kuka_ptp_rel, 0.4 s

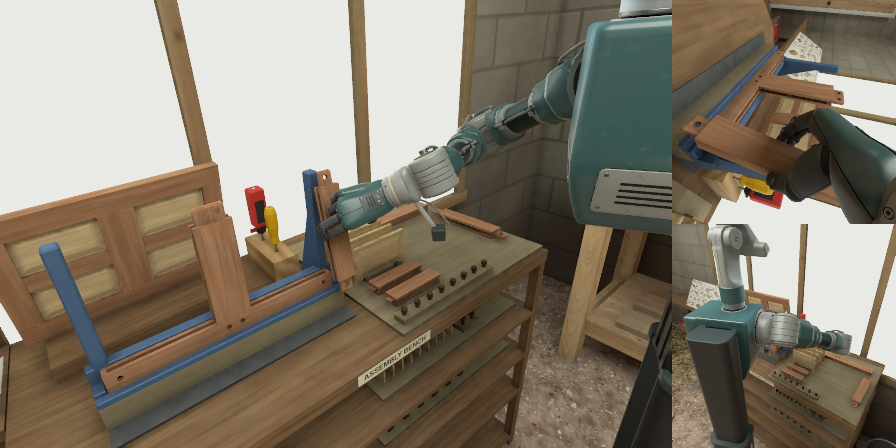R joints 54 42 -85 132 -5 -72 11, 492 -21 222, 77 -31 -56, 40 92 3, 37, tips 16 20 125, 24 73 126, 8 71 125, -10 43 56, -22 42 51. Torso joints 791. Base. Camera 132 591 567, 46 -78 -43, -88 -47 -8

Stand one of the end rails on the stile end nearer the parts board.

PTP_REL {A1 0.77, A2 -4.40, A3 -1.73, A4 -3.20, A5 -10.39, A6 -2.70, A7 -3.78}
GRIP(22.8)
